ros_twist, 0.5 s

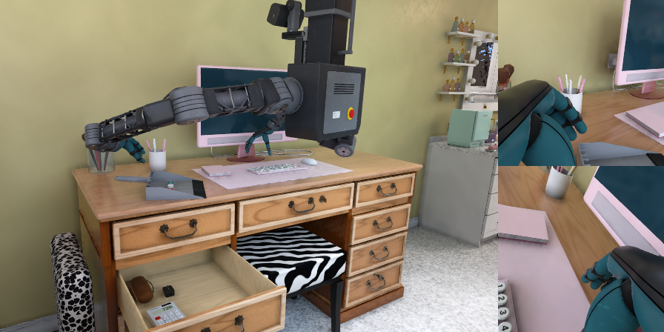R 440 -139 908, -4 12 -99, 86 51 3, 96, tips 15 -12 123, 21 106 124, 4 106 125, -13 107 122. L 452 518 969, -12 -69 -71, -83 47 -31, 44, tips 15 -17 124, 21 -76 125, 4 -76 125, -12 -77 122. Base. Camera -759 1232 1250, 66 -72 -22, -73 -68 3

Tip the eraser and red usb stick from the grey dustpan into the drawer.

right_twist: {linear: {x: 0.000, y: 0.000, z: 0.000}, angular: {x: 0.00, y: 0.00, z: 0.00}}
right_gripper: {position: 0.096}
right_thumb: {thumb_x: 0.000, thumb_y: 0.000, thumb_z: 0.000}
right_index: {index_x: 0.000, index_y: 0.000, index_z: 0.000}
right_middle: {middle_x: 0.000, middle_y: 0.000, middle_z: 0.000}
right_ring: {ring_x: 0.000, ring_y: 0.000, ring_z: 0.000}
left_twist: {linear: {x: 0.007, y: 0.018, z: -0.058}, angular: {x: -0.04, y: -0.12, z: -0.07}}
left_gripper: {position: 0.044}
left_thumb: {thumb_x: 0.000, thumb_y: 0.000, thumb_z: 0.000}
left_index: {index_x: 0.000, index_y: 0.000, index_z: 0.000}
left_middle: {middle_x: 0.000, middle_y: 0.000, middle_z: 0.000}
left_ring: {ring_x: 0.000, ring_y: 0.000, ring_z: 0.000}
cmd_vel: {linear: {x: 0.000, y: 0.000}, angular: {z: 0.000}}
